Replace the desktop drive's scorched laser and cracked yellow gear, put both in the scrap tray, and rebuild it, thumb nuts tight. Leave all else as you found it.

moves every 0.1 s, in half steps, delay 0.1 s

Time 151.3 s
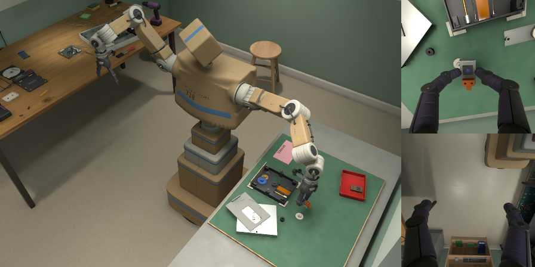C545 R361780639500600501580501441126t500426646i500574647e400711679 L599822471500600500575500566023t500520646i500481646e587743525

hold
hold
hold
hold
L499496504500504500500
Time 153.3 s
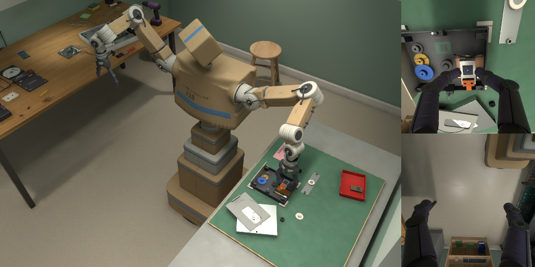C545 R361780639500600501581501441126t500426646i500574647e400711679 L585830500500600500580500440023t500520646i500481646e605736546

L500516502
hold
hold
hold
L500498502
L501500504500502500500
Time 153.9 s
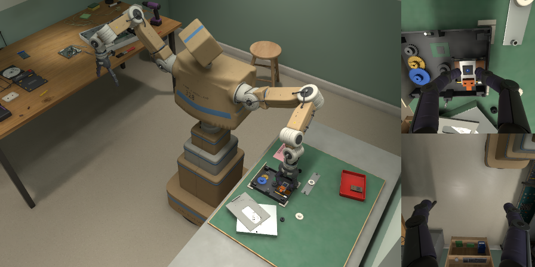C545 R361780639500600501581501441126t500426646i500574647e400711679 L585833500500600500580500440023t500520646i500481646e606739545

L503502504
L503504504
L500506502
L498506502
L500506502
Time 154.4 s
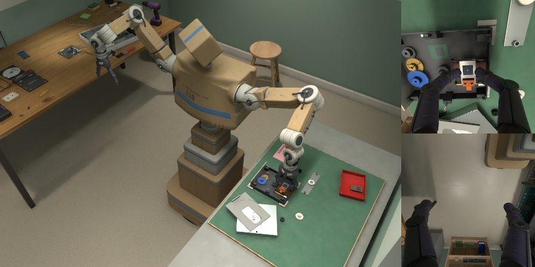C545 R361780639500600501580501441126t500426646i500574647e400711679 L585835500500600500580500440023t500520646i500481646e606739544

L501506504
L501508504
L500508502
L500506502
hold
